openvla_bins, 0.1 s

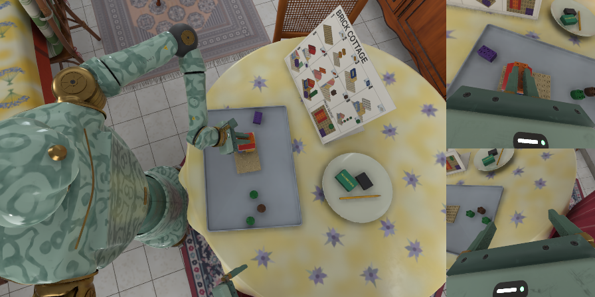R 85 421 795, 70 -13 70, 40 89 -23, 110. L 85 -35 982, 76 3 64, 17 96 -24, 12. Base. Camera 1039, 1 -25 -97

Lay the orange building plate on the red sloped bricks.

128 128 128 128 128 128 255 127 127 123 128 130 128 27 128 128 128
